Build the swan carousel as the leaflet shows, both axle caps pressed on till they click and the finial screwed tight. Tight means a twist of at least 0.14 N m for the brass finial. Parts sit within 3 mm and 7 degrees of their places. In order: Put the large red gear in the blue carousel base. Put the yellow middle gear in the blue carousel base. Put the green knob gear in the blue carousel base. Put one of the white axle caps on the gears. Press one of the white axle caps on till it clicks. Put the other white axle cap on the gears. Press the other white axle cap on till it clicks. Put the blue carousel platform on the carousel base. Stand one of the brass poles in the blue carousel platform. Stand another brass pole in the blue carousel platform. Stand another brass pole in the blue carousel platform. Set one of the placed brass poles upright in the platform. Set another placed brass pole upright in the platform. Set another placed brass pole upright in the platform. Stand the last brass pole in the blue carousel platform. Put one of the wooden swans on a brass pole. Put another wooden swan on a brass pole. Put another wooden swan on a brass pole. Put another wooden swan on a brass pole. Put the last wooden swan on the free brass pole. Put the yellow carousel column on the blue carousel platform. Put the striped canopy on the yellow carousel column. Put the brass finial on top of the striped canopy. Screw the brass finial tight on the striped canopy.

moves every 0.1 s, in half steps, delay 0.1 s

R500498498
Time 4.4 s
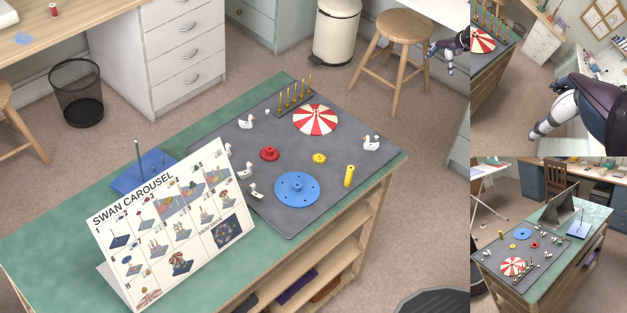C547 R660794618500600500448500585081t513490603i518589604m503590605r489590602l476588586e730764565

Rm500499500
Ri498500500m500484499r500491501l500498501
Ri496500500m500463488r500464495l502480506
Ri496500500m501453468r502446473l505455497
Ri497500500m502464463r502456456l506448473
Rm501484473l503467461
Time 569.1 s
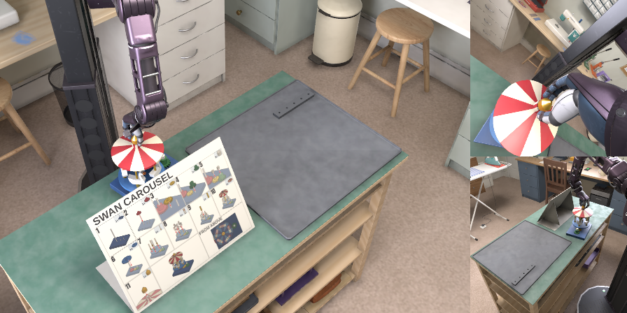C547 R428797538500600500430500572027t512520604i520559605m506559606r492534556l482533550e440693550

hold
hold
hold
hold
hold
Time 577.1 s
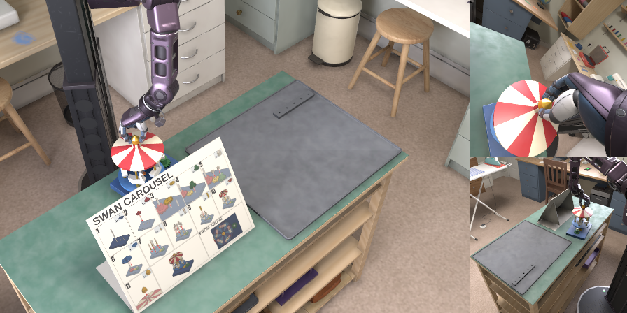C547 R428797538500600500400500508017t512525604i520554605m505555605r492533554l482533549e453689558

R499498504500600500500m500495498r500500498l501501498e444520462
R499500504500604500500r500500498
R499500504500604500500r500500498l500500498
R499498504500604500500
R499498504500604500500r500500498l500500498
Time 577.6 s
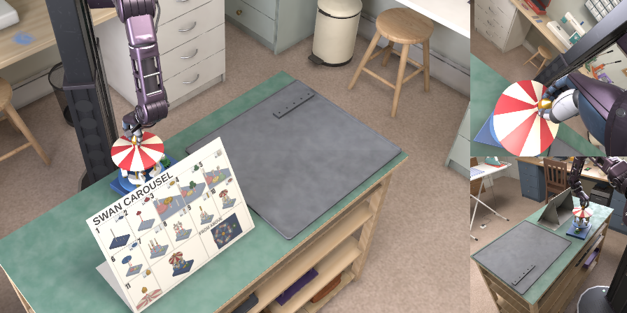C547 R428797538500600500441500581017t512524605i520554605m505555605r492533551l482534546e439693549

R501500504500604500500
R501500504500604500500
R501498504500604500500t502511497r500501498l500501498
R501498504500604498500
R501500504498604500500e477496498
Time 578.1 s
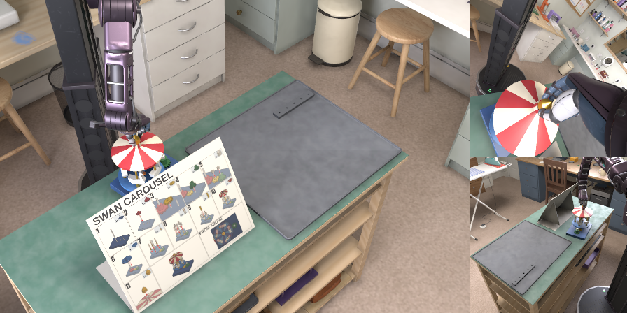C547 R428797538500600501528500596017t512524605i520554605m505554605r492534549l482534544e430695545

R503500504498604500500
R503498504500598500500r500501499
R501498504500564500500
hold
hold
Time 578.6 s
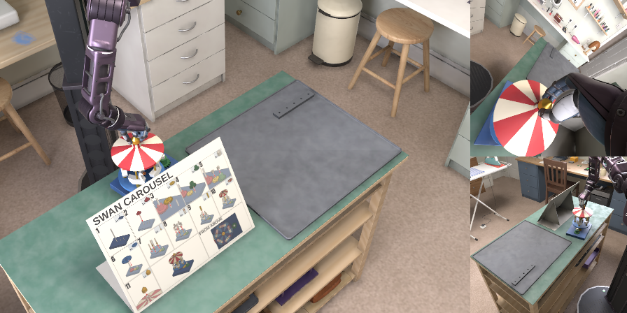C547 R428797538500600500585500553017t512525605i520554605m505555605r492535547l482535543e424693545

hold
hold
R502498502500496500500t501508498i500497499m500496499r500501500
R502498502500490500500t500503500i500499500m500499500
R503500504500474500500t500499500i500501500m500501500r500499500
R503500504498456500500t500497500i500503500m500503500r500499500
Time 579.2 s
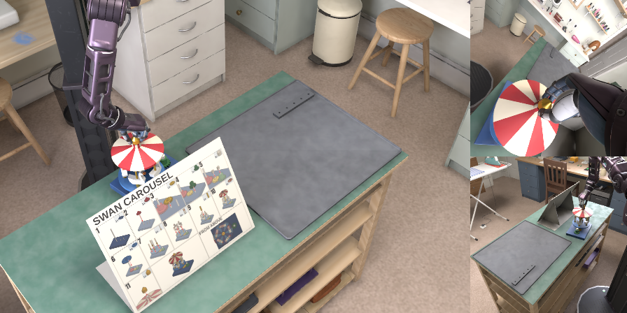C547 R428797538500600500583500555018t513524605i520554605m505555605r492536547l482535543e424693545

R502500502500432500500t500496500i500505500m500505500
R502500502500414500500i500503500m500503500
R500500502500404500500
R500498502500400500500r500500502l500499502
R500498502500400500500i500501500r500499505l500499504
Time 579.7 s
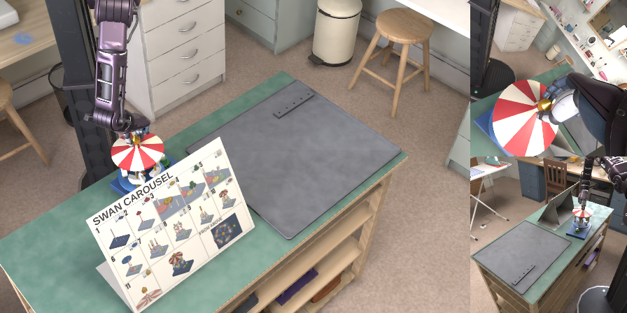C547 R428797538500600500537500593026t513520605i520558605m505559605r492535547l482535543e428695545

R500498502498400500500r500499504
R500498502498400502500
R500498502500400502500t500500499r500500502l500500501e543494514
R500500502500402500500l500500501
R500500502500402500500r499500504l501499503
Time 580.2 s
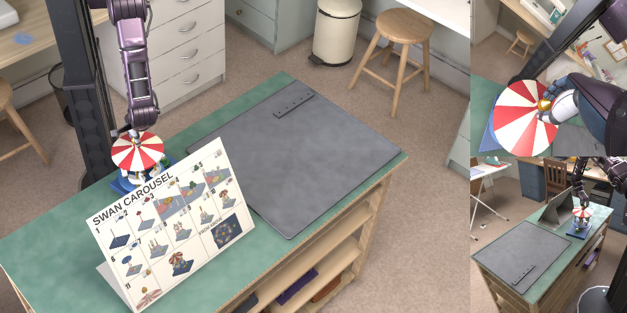C547 R428797538500600500453500588027t513519605i520559605m505559605r492534552l482534547e436694548

R500498502498400500500
R498498502498400500500r500500502l500500501
R498498502500400502500l500500501
R500498502500402502500
R500498502498408500500e589500558
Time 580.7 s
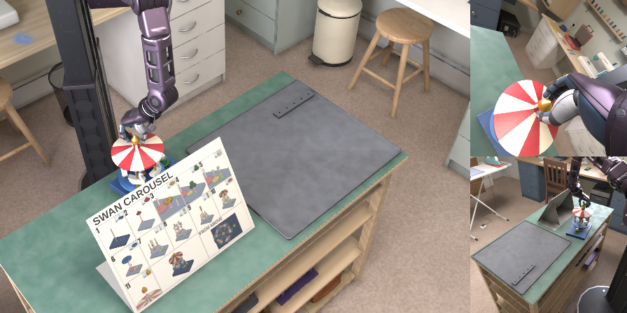C547 R428797538500600500402500521027t513519604i520559605m505559605r492534555l482533549e448690555

R500498502498416500500e591510562
R501498504500446500500
hold
hold
hold
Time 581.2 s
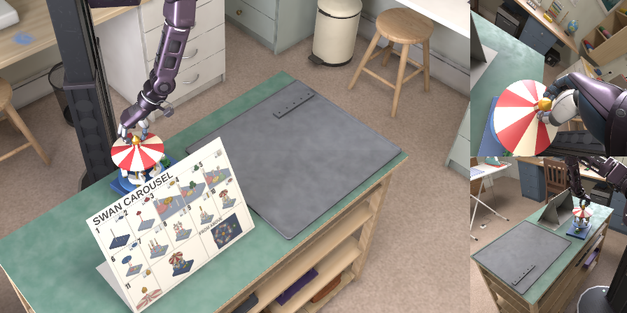C547 R428797538500600500406500465027t513519604i520559605m505559605r492534555l482533550e465691566

R498498502
Rt500504500i500496500m500495500
hold
R498500502500502500500i500496500m500495500
R498500502500504500500t500503500i500495500m500499500e474496481
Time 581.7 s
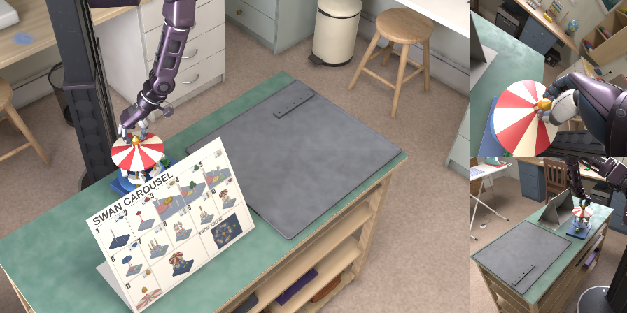C547 R428797538500600500406500466022t513522604i520556605m505556606r492534555l482533550e465691566

R500500502500508500500t500501500e465490476
R500500500500520500500t500503499i500499499m500497499r500500499l500500499e458490469
R500500500500536500500t500505499i499499499m500496498r500500498l500500498
R500500502500564500500t501507499i499498499m500495499r500500497
R498500502500586500500t502505499m500497499l501500498
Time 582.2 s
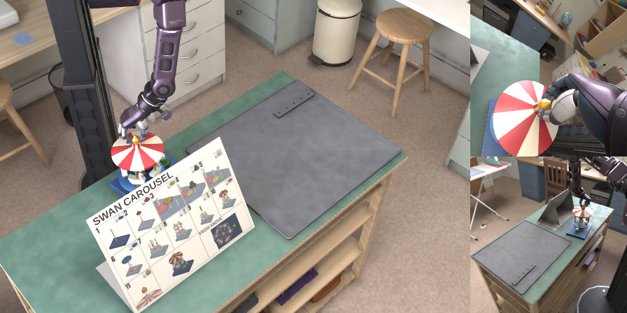C547 R428797537500600500402500479019t512523604i520554605m506554605r492534555l482533549e457689560

R498500502500600500500t503506499m500496499r500500498l501500498
R498500502500604500500i500497500r500500498
R501500504500604500500t503508498r500500498l500500498
R501500504500606500500i500497499r500500498
R498500502500606500500m499496499l500501498
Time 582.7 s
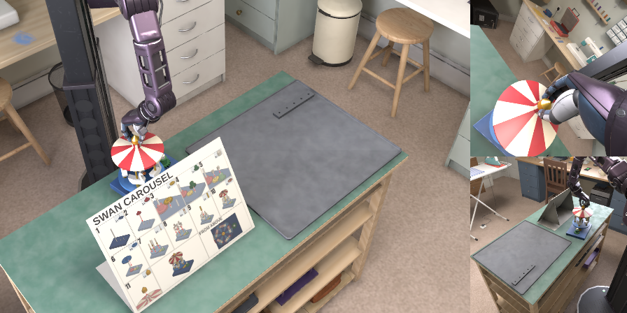C547 R428797538500600500418500557018t512523604i520554605m506554605r492534551l483533546e440692550

R498500502500604500500r499501498
R498500502500604500500
R498500502498604500500
R498498502498606500500
R499498504500606500500
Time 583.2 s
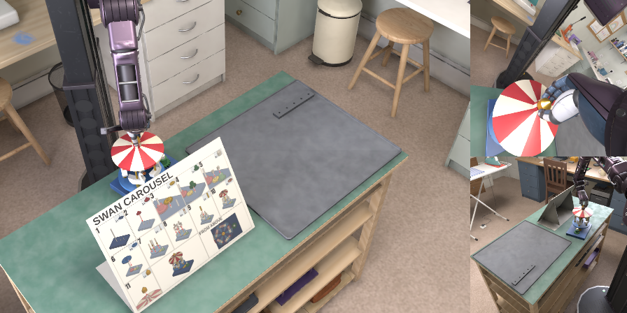C547 R428797538500600500494500600017t512524604i520554605m505553605r491534549l482534544e430695546

R499500504500604500500
R496500503500598500500
R496498503498566500500e488496500
hold
Rt505508498m500498499r500501499l500501499
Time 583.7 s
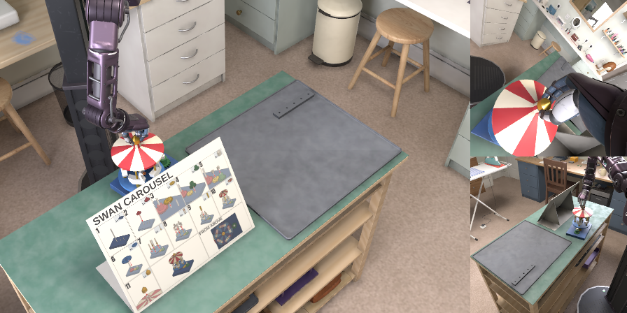C547 R428797538501600500568499573017t511524604i520554605m505552605r491534549l482534544e423694545

R499498504500500502500
hold
Rt506507499
hold
R499498504500498500500t503503500i499498500m500499500
R499498504500494500500t499500500i500501500m500499500
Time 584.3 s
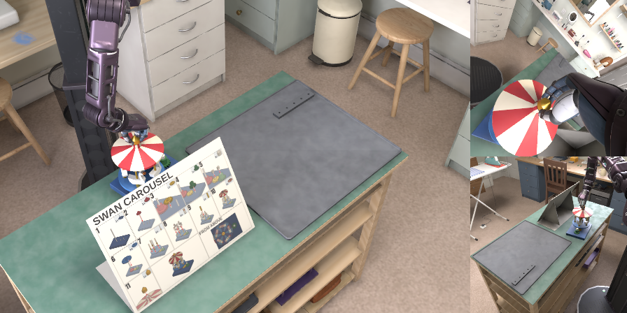C547 R428797538500600500570500571017t512524604i520554605m505553605r491535548l482535544e423693545

R499500504500482500500t499498500i500502500m500502500
R499500504498466500500t500497500i500504500m500504500
R500500502498446500500
R502498502500428500500i500502500
R502498502500416502500i500501500m500503500r500499502l500500501
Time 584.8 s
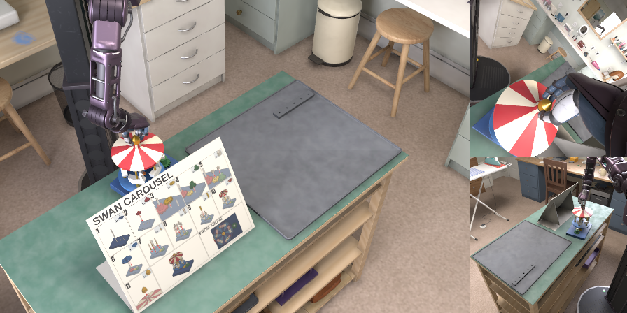C547 R428797538501600500553500585023t511521604i520557605m505556606r491535548l482535544e425694545

R500500502500410502500t501499500i500501500r500499504l500500503
R500500502500410500500r500499503l500498504
R500498502500410500500l500499502
R500498500498428500500r500500502l500500501
R500498502498460500500l500500501
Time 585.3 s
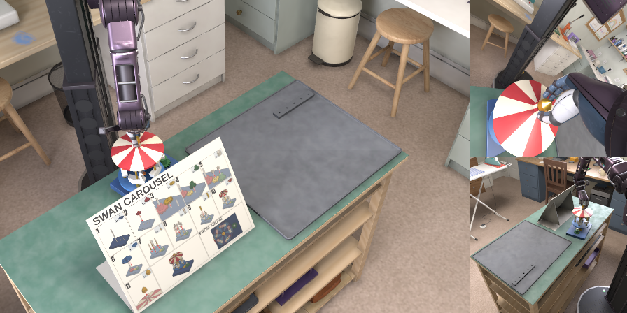C547 R428797538500600500480500598027t512520604i520559605m505559606r492534551l482533547e431695546

hold
Rr500500502l500500501
Rl500500501
Rt501505500i500495500m500494499r500500502l501499502
hold
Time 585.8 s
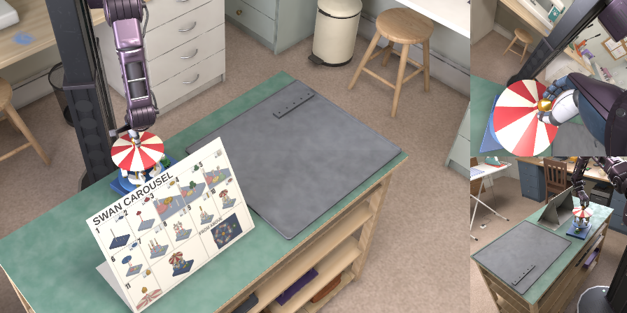C547 R428797538500600500463500593027t512520604i520559605m505559606r492534554l481534548e432694546

Ri500495500m500494500
Ri500496500m501500500
Rt501510497i499496498m500496498r500500499l500500499
Rt502521493i498491497m500491496r500500497l500500498
Rt502525491i498489496m499488495l501500498
Rt502518493i499491497m500491496l501500498
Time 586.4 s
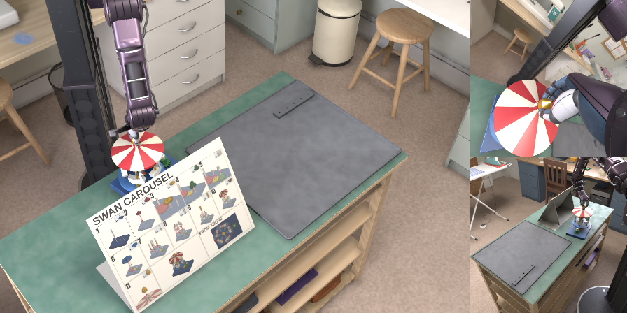C547 R428797538500600500464500593016t513525604i520554605m505554605r492534554l482533548e432694546

R501498504500504500500t502519493i499490497m500490496r500500498l501501498
R501498504500512500500r500500498
R500498502500522500500t502520493r500500498l500500498
R500498502500534500500t502521492m499490496r500500498l500500498
R500500502500542500500i498490497r500500498
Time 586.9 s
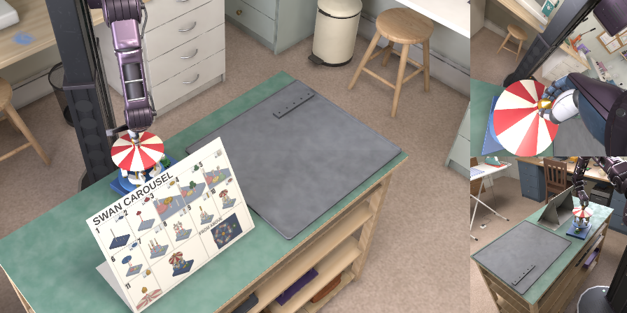C547 R428797538500600500473500596015t512525604i521553605m506554605r492534551l482533546e432695546

R501500504500544500500t504522492m499489495r500500498l500501498
R501498504500544500500t506523491i497489496m500488495r500501498
R503498504500546500500t508525489i497488495m500487494
R503498504500546500500t509526489i497487495m500486494l500501499
R501498504500546500500t510526489m499487494r500501499
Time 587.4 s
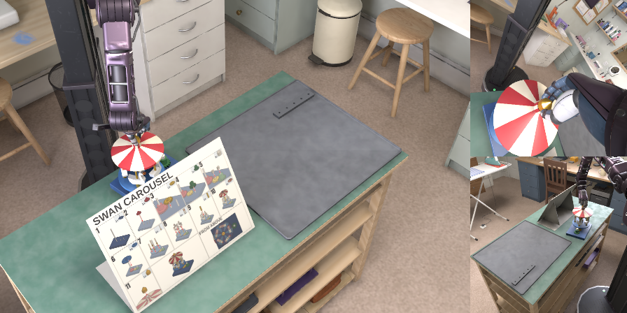C547 R428797538500600500512500599014t508526603i520552605m505553605r492535548l482534543e428695545

R501498504500542500500
R500498502500528500500
Rt512527488r499501499
hold
Rt514526488
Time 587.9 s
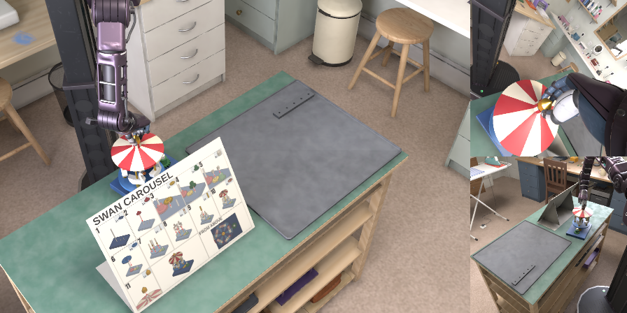C547 R428797538500600500535500594013t507526603i521552605m504553605r491536547l482535543e426695545

R500498502498502500500
hold
hold
R501498504500518500500t514525489
R501498504500532500500
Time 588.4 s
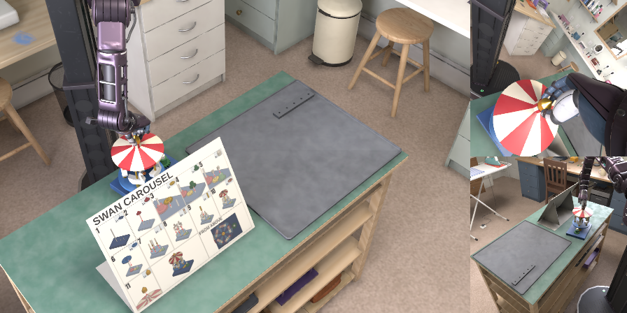C547 R428797538500600500536500593013t508526603i521552605m504553605r491536547l482535543e426695545

R499498504500528500500
Rt515525489m500489495
R499498504
Rt516524489m500490495
hold
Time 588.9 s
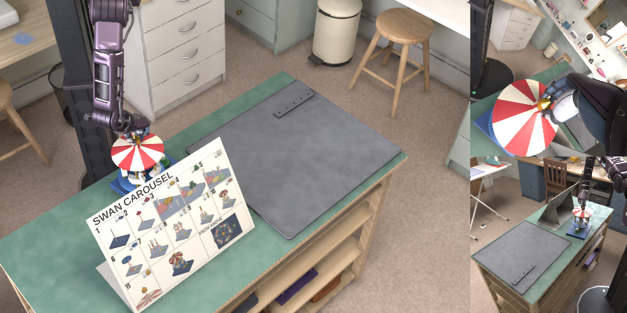C547 R428797537500600500549500587013t508526603i521552605m504552604r491536547l482535543e425694545

R499498504500510500500t516524490m500490496
R497498505500528500500i496486495
R497498505500532500500t516524489i496485494m501492496
hold
Rt515523490i497486495m501494497
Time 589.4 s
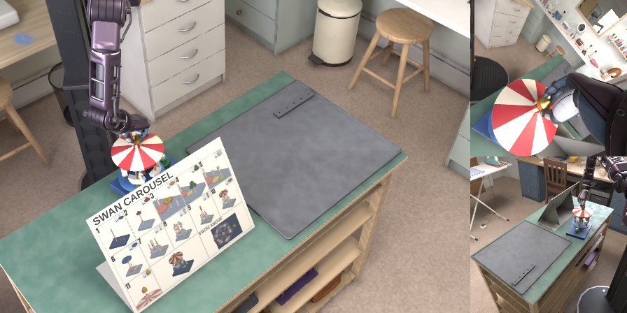C547 R429797537500600500561500579013t509526603i521554605m504550604r491536547l482535543e423694545

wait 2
Rt508512497i498493498m500497499
Rt500499500i499500500m500499500
Rt500498500i500502500m500502500
Rt501496500i500504500m500504500
R497498505t503490500i500510500m500511500r500500501l500500501
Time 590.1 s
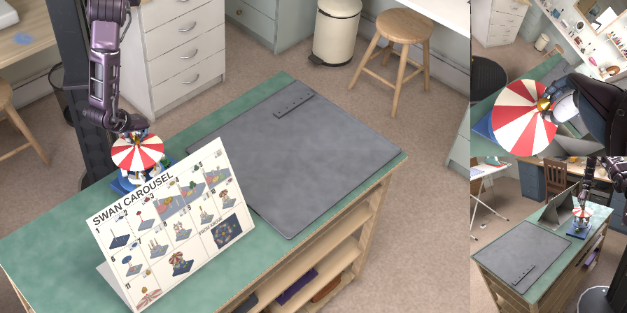C547 R428797537500600500562500578017t508524604i521556605m504552604r491536547l482535543e423694545

Rt504487500i499512499m501515500r500498505l501498503
Rt503490501i499507500m501513501r500499504l500498504
Rt502496501m501505501r501498504
Rr500499504l501499502
Rt501501500m500498500r500500504l501499502
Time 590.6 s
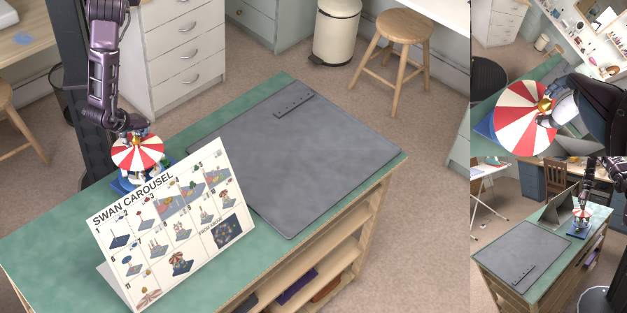C547 R428797538500600500562500578042t512512605i520566605m505567605r492534552l482533547e423694545

Rl501499502
Rt500501500r500500502
Rr500500501l500500501
hold
hold
Rl500501501
hold
R503500504
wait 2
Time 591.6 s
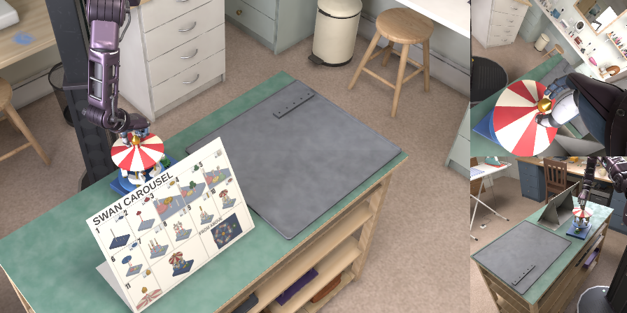C547 R428797538500600500562500578040t513513605i520566605m505566605r492534556l482533550e423694545

hold
R500494502
R500486502
R500472502
R500460502
R494450499e509466517
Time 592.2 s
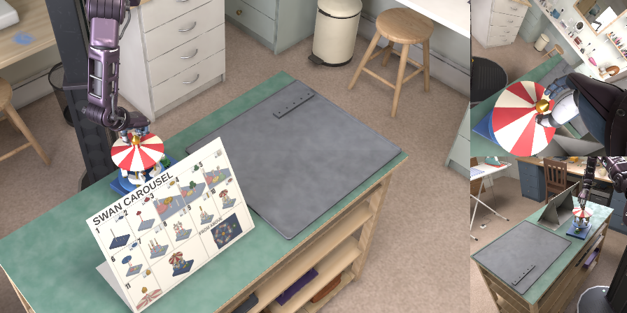C547 R428795538500600500562500578040t513513605i520566605m505566605r492534556l482533550e423692546

R483446497
R459450489
R435460482
R412478474
R397492471e462528483
